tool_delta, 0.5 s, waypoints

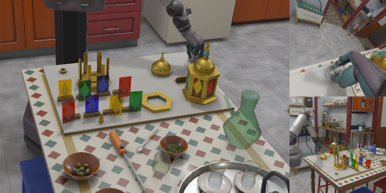R 298 967 1804, 0 100 0, 89 0 -46, 15, tips 15 30 124, 24 62 126, 7 59 125, -10 40 59, -21 41 54. Camera 1039, 4 55 83, 100 -8 0

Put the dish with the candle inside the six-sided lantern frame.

R500500497500500500485t502512497i498492497m499495497r499501497l500501497
